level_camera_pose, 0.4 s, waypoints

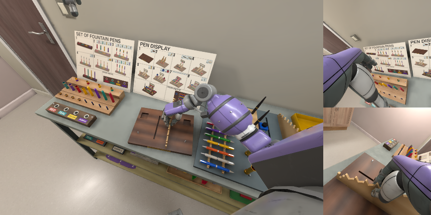R 38 518 335, -12 99 -9, -99 -11 10, 0, tips 15 38 123, 21 53 125, 6 52 125, -13 50 122. L -226 86 421, 0 100 0, 36 0 -93, 96, tips 15 12 123, 21 -106 124, 4 -106 125, -13 -107 122. Base. Head -21 50. Camera 590, 0 77 64, 100 0 0
R510629334488599491401489510000t500500500i500500500m500500500r500500500 L444521355500600500536500407096t500500500i500500500m500500500r500500500 B500500500 E500500

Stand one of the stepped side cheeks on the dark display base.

R510631334488599491401489510000t504535482i498477488m499490495r502492496
